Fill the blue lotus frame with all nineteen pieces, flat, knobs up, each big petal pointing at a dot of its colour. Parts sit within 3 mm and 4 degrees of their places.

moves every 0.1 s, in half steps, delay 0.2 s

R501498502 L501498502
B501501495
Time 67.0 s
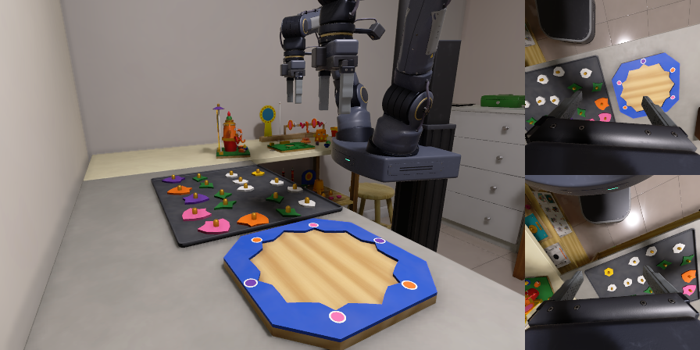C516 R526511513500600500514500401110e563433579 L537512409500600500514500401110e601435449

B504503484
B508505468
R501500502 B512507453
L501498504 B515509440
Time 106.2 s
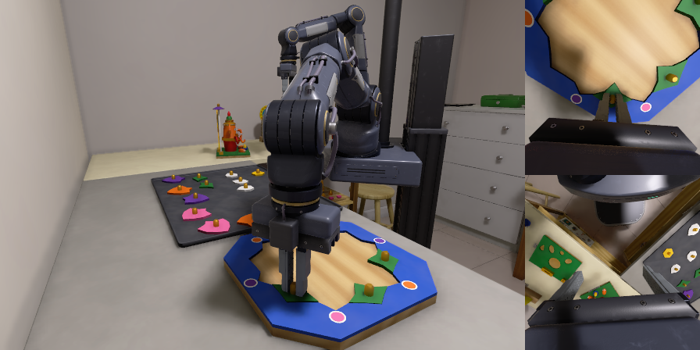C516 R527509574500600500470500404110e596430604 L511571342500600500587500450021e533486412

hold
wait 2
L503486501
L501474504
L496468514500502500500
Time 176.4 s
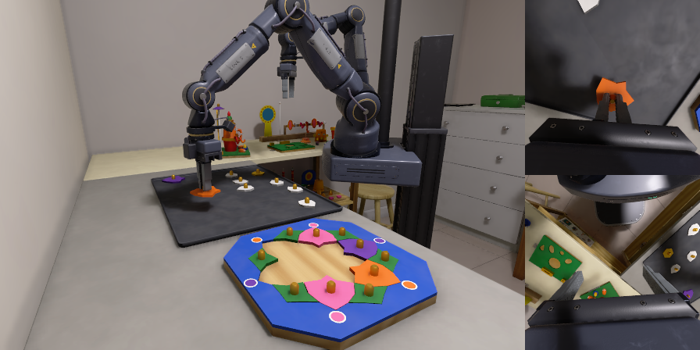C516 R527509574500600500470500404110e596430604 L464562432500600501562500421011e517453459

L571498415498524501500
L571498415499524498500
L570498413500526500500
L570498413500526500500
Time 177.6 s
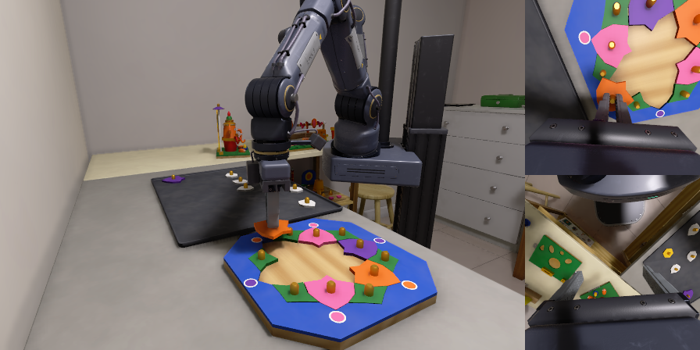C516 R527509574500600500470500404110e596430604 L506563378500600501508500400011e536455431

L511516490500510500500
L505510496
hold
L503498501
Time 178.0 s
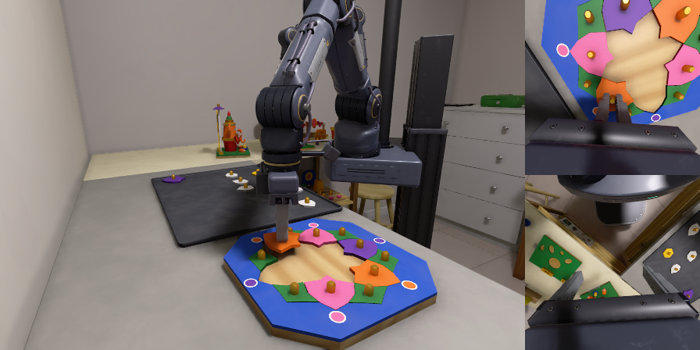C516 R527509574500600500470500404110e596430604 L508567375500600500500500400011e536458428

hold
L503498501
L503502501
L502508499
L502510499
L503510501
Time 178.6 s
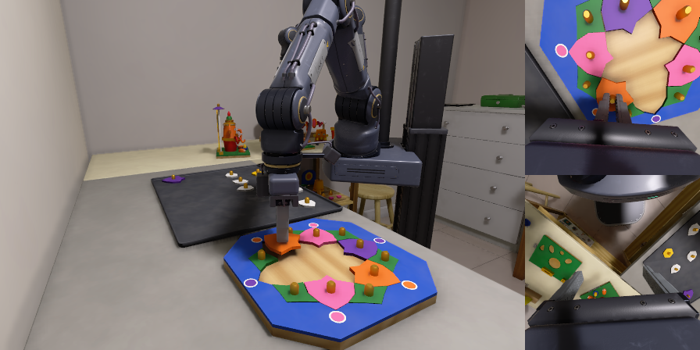C516 R527509574500600500470500404110e596430604 L508568375500600500500500400011e536459428

L501508502
L501506502
L499502503
L496500506
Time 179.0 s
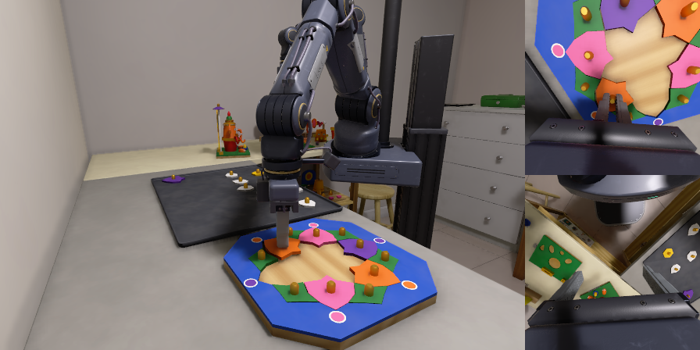C516 R527509574500600500470500404110e596430604 L508570375500600500500500400011e535460427

L494500508
hold
hold
L501498502
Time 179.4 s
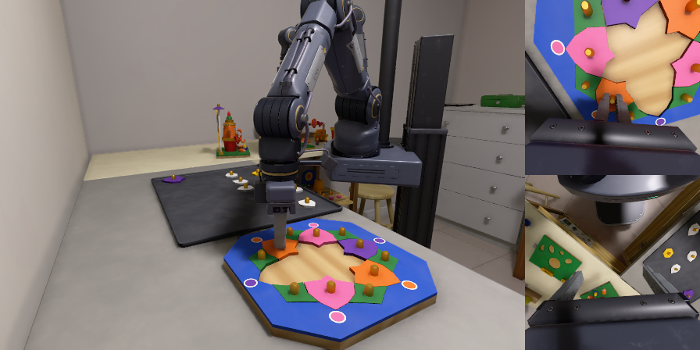C516 R527509574500600500470500404110e596430604 L507570376500600500500500400011e535460427

hold
L501498502500500500517
hold
hold
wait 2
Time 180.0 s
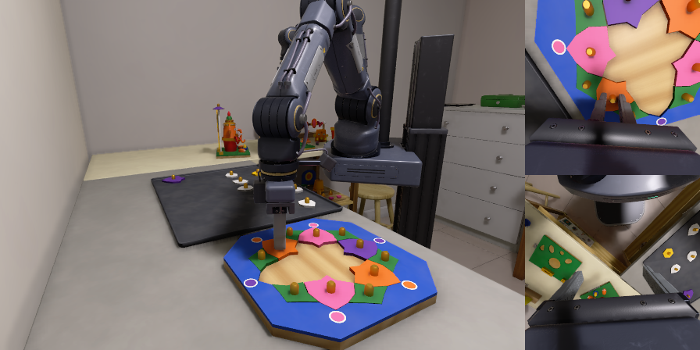C516 R526509574500600500470500404110e596430604 L507571376500600500500500400028e535460428

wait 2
L502486499
L501474502
L494468513
L486470526500496500500
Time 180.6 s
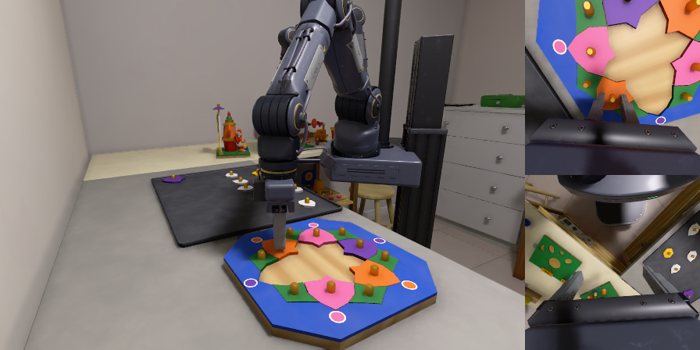C516 R526509574500600500470500404110e596430604 L507569376500600500500500400028e535459428

L474476542500494500500
L463484559500492500500
L452490571500492500500
L442494585500492500500
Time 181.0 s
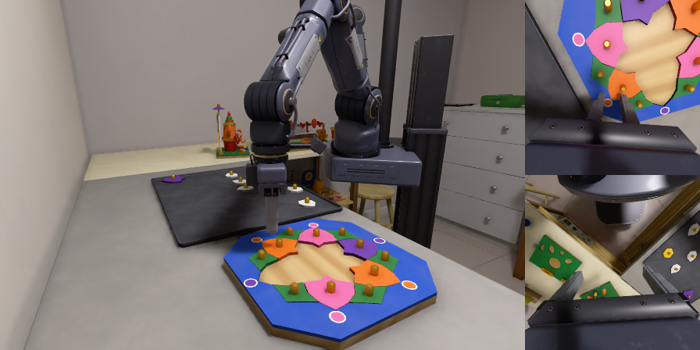C516 R527509574500600500470500404110e596430604 L502564382500600500503500400028e535455432

L439496590500492500500
L440498592500492500500
L441498589500492500500
L441498587501492502500
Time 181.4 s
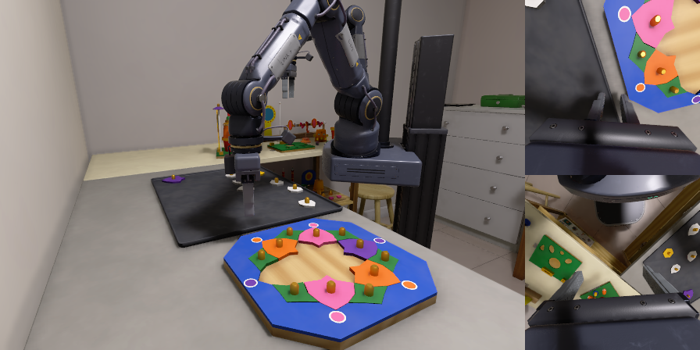C516 R526509574500600500470500404110e596430604 L488563402501600500510500400028e530451441

L441498589501492502500
L439498590500492500500
L439498590500494500500
L439498590500494500500
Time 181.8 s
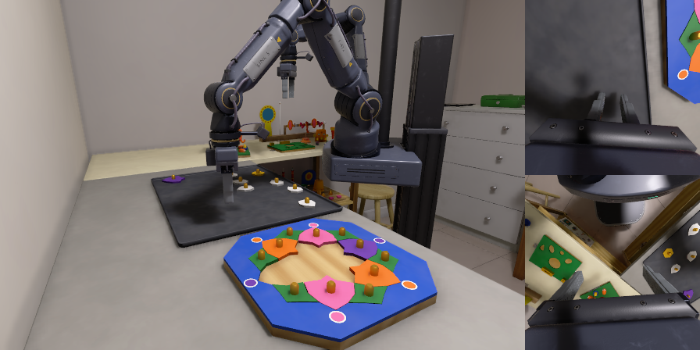C516 R527509574500600500470500404110e596430604 L477563419500600500515500401028e527450447

L441498587501492502500
L439498590501492502500
L441498589500492500500
L441498589500492500500
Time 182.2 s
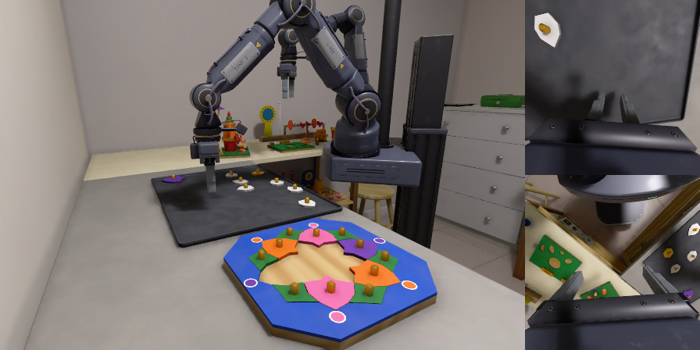C516 R527509574500600500470500404110e596430604 L462563440500600500521500402028e518452458

L441498587500492500500
L439498588501492502500
L439498590501494502500
L440498592503494501500
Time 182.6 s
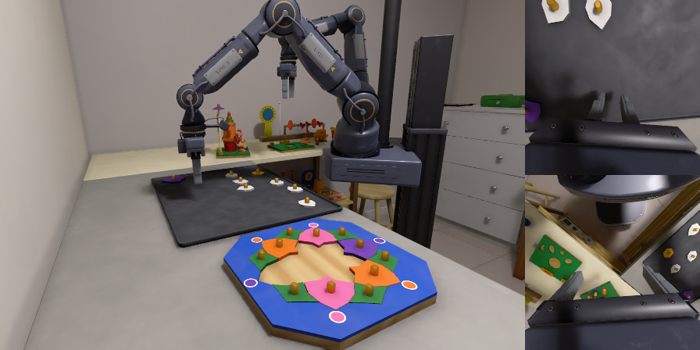C516 R526509574500600500470500404110e596430604 L451563457501600499526499404028e512455465

L441498587500492500500
L439498588500492500500
L441498587501492502500
L442498585501492502500
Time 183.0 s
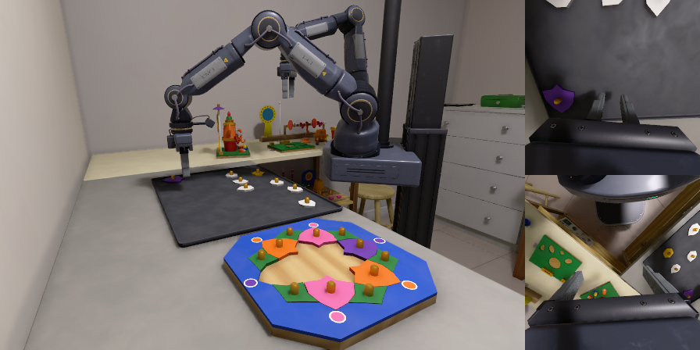C516 R527509574500600500470500404110e596430604 L436563478501600500532500405028e503463479

L448500579500492500500
L456504565500494500500
L466510549501494502500
L477516537501494502500
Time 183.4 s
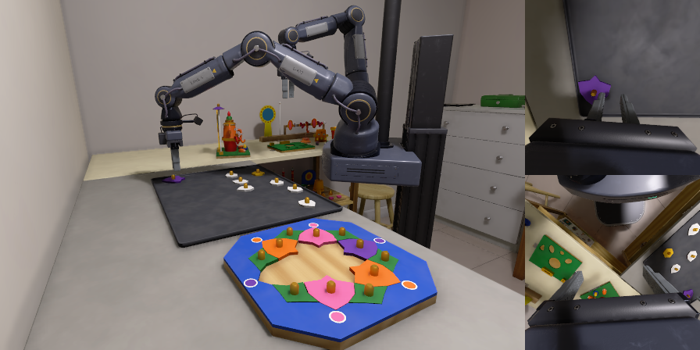C516 R527509574500600500470500404110e596430604 L424563495501600500537499407028e496474488

L487518523501494502500
L494518513
L499510503
L500502500500500500500
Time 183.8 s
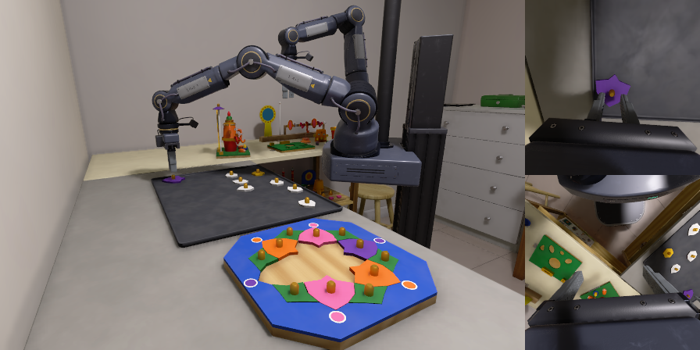C516 R527509574500600500470500404110e596430604 L421567501500600500541500409028e494481492

hold
hold
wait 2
L504500499
hold
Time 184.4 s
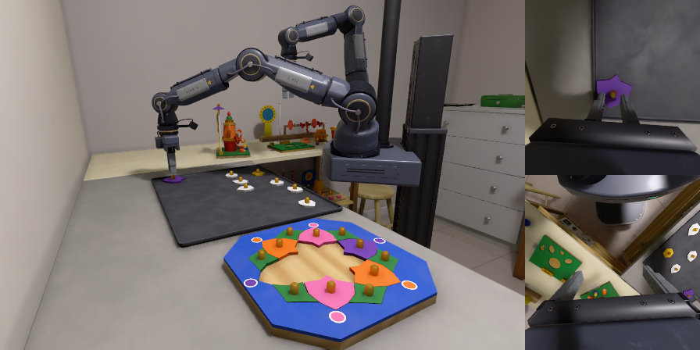C516 R527509574500600500470500404110e596430604 L420568501500600500541500409028e494482492

hold
hold
L502512499
L504524499
L504526499
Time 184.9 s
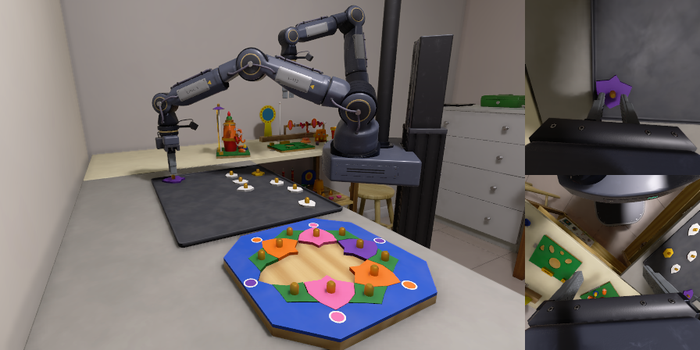C516 R527509574500600500470500404110e596430604 L421568501500600500541500409028e494482492

L502518499
hold
hold
L503498501500500500472
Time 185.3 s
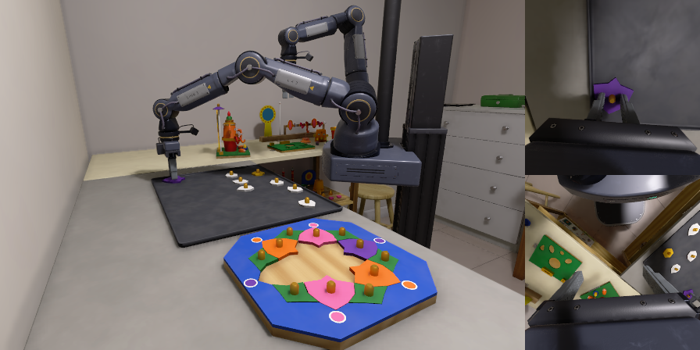C516 R527509574500600500470500404110e596430604 L421573500500600500541500409028e493484492

hold
L502498499
hold
hold
hold
